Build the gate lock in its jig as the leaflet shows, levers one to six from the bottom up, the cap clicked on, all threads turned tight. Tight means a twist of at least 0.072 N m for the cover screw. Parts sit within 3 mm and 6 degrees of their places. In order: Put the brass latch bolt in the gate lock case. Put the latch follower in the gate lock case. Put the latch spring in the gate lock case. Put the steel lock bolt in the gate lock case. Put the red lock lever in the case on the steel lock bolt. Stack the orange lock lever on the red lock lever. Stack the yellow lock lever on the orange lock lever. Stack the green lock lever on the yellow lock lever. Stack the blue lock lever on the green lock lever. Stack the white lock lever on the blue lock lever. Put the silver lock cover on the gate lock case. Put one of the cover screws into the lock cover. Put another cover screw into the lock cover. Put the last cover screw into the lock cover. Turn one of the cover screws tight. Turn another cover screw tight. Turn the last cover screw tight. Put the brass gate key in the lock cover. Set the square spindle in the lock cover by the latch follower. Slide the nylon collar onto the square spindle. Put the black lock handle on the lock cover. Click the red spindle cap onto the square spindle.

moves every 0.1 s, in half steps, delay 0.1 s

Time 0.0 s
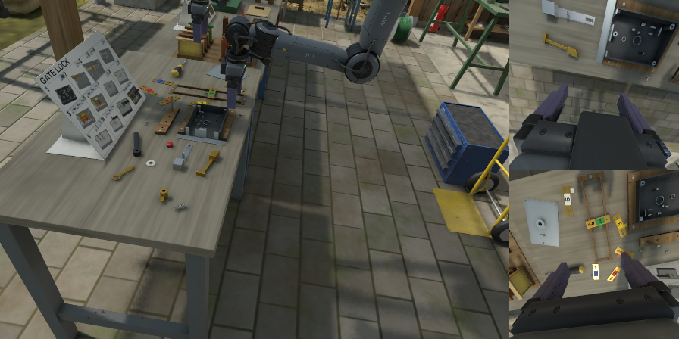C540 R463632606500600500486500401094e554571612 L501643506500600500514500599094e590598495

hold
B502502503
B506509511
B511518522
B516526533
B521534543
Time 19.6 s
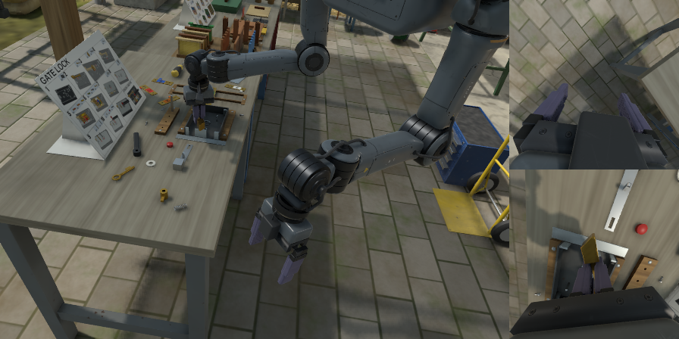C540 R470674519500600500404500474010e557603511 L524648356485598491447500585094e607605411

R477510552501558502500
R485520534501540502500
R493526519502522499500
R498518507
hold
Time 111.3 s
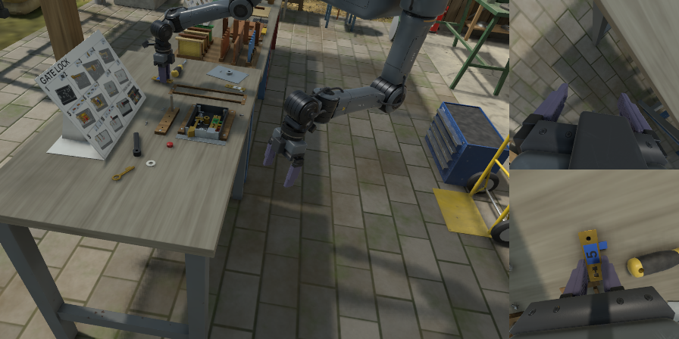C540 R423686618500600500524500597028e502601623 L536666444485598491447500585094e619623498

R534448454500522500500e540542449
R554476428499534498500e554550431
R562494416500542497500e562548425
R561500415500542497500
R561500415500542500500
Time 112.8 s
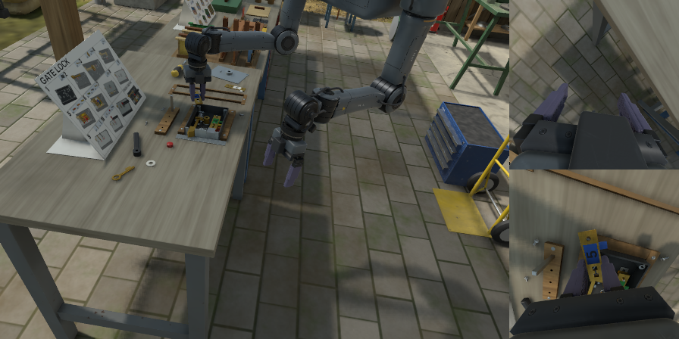C540 R467675556500600500596500527028e546622593 L536666444485598491447500585094e619623498

R561502418500542500500
R556510424499538498500
R547520435499532498500
R527528461500520500500
R510532484498508501500
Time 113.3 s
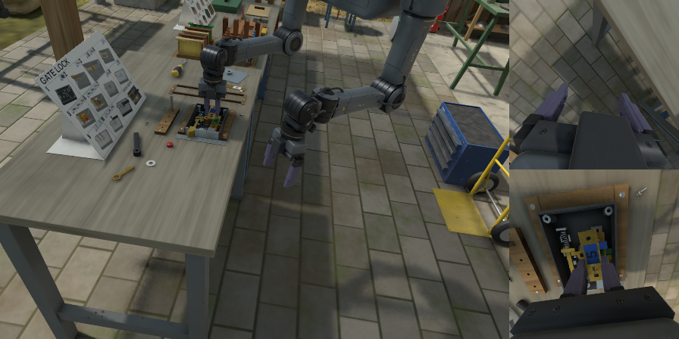C540 R482677535500600500600500491028e549622594 L536666444485598491447500585094e619623498

R503520497
R501508502500500500500
hold
hold
hold
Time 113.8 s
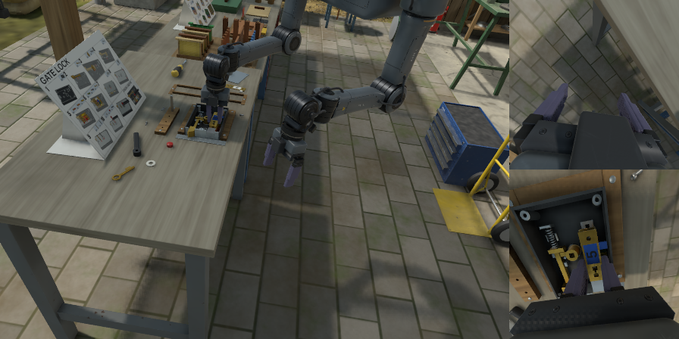C540 R484682533500600500599500487028e547622595 L536666444485598491447500585094e619623498

hold
hold
R500506500
R500512503497498500500
R500508503
hold
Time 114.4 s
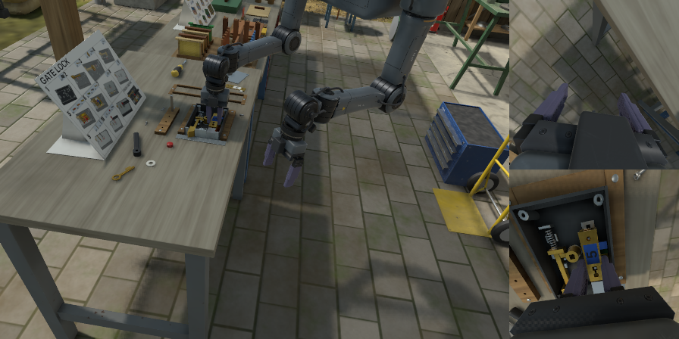C540 R484683533500600499599500488028e547622596 L536666444485598491447500585094e619623498

hold
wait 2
R500504500
R500508500
hold
hold
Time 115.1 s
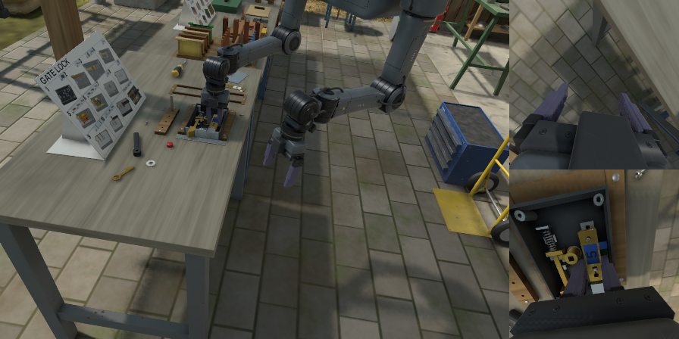C540 R484684533500600499599500488028e547622596 L536666444485598491447500585094e619623498

R499500498
hold
R500500500
hold
hold
R500500500500500500510
R500500500500500500505
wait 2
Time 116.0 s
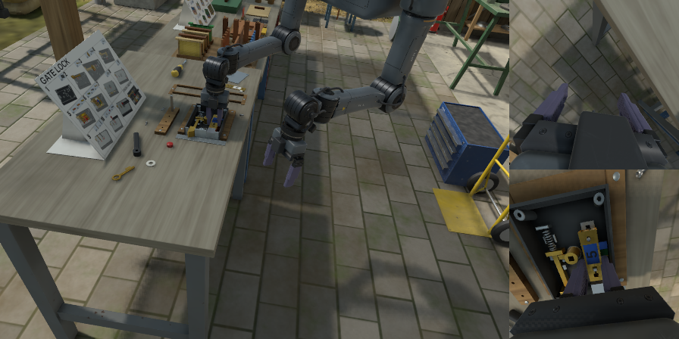C540 R484684533500600499599500488028e547622596 L536666444485598491447500585094e619623498

hold
hold
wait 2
R500496500 L500496500
R500482500e497484500 L500484500e500484500
R500466500e497466500 L500466500e500466500
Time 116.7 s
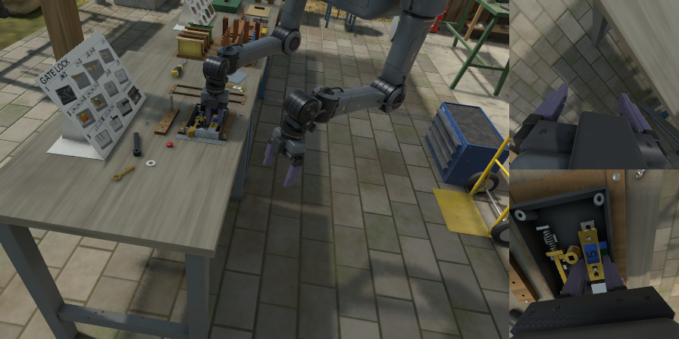C540 R484684533500600499599500488033e547622596 L536666444485598491447500585094e619623498

R499454498e500458500 L499452498e500458500
R500452500e503460500 L500450500e499460498
R500456500e502460499 L500456500e500460500
R500460500e500460500 L500460500e500460500
R500462500e498460501 L500462500e500460500
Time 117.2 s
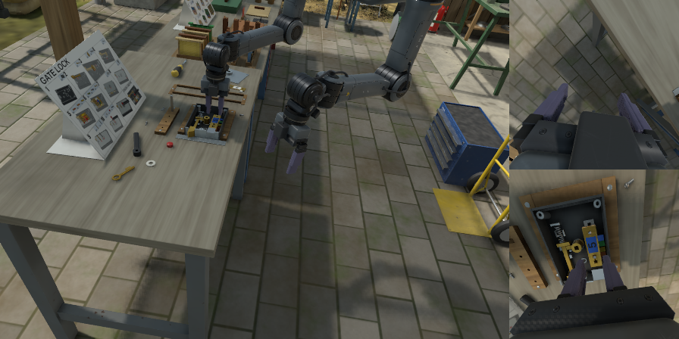C540 R484671533500600499599500488033e547612595 L536653444485598491447500585094e619612498

R501472502e495460504 L500472500e501460502
R498488501e495474504 L500488500e501474502
hold
hold
hold
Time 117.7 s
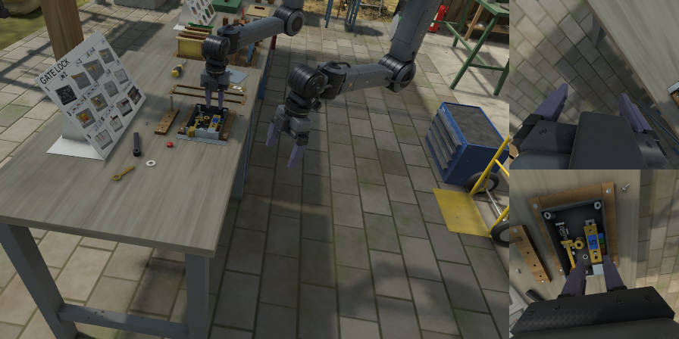C540 R483667533500600499599500488033e547604596 L535648444485598491447500585094e619604498

hold
R505500517500492500517
R507502539501482502500
R511506565503472500500
R513506579502462499500
R515508590500458500500
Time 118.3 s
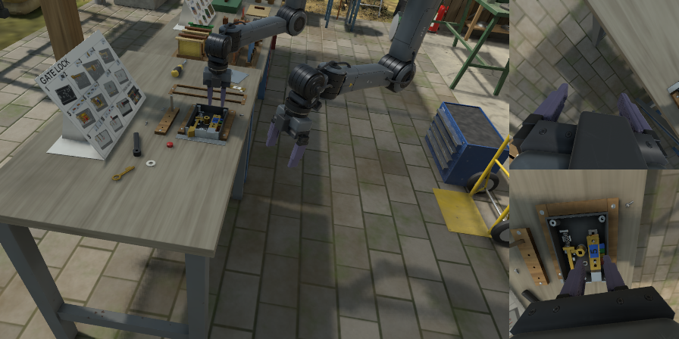C540 R485667541499600500600501501042e551604600 L535648444485598491447500585094e619605498

R516508597500456500500
R517508602500454500500
R516508600500454500500
R515510599502454499500
R515510599503454500500
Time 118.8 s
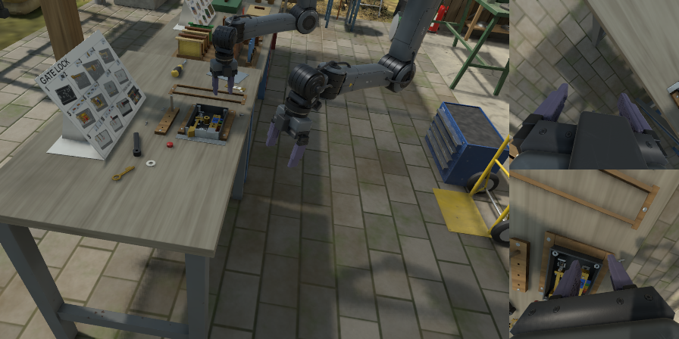C540 R489669568500600499591501542050e564604608 L536648444485598491447500585094e619605498

R516508597501454502500
R517508602500454500500
R516508600502454499500
R515508599502454499500e518492527
R515510602500454500500e522492526
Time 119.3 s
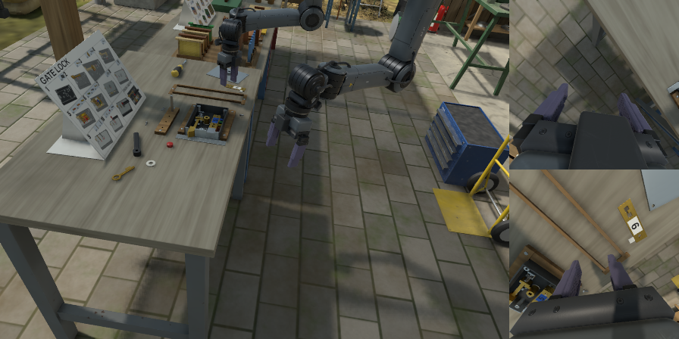C540 R494672595500600500563500577050e570602616 L536648444485598491447500585094e619605498

R516514595500456500500e515488548
R512530580502464499500e505476591
R509548559500474500500e497466603
R506550532500486500500
R504540510
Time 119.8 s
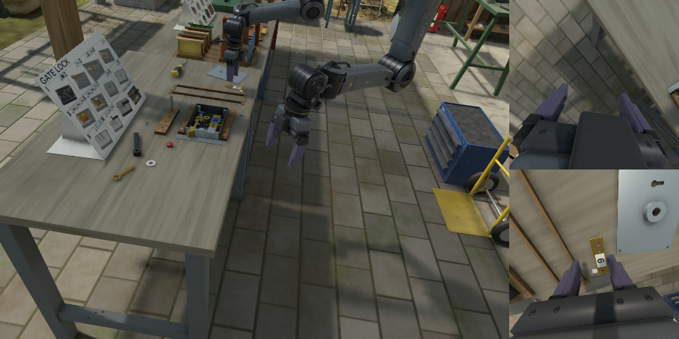C540 R497679619500600500531500595050e573597634 L535648444485598491447500585094e619605498

R499522498
R499506498501500502500
R500500500
R500500500
hold
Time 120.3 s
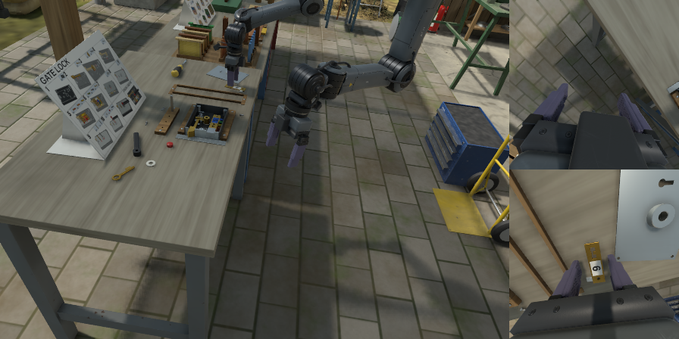C540 R498684620500600501529499596050e572595638 L536648444485598491447500585094e619605498

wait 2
R501512502
R500524503
R500526503
R499522498498500501500
R499514498
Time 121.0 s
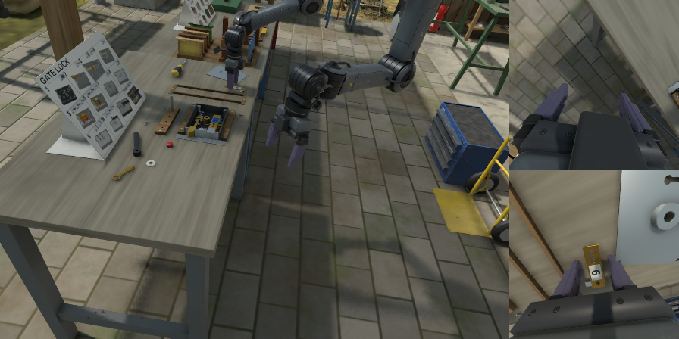C540 R498688620500600501529499596050e571595640 L536648444485598491447500585094e619605498

hold
R500500500500502500460
R500500500500502500460
R500500500500500500460
hold
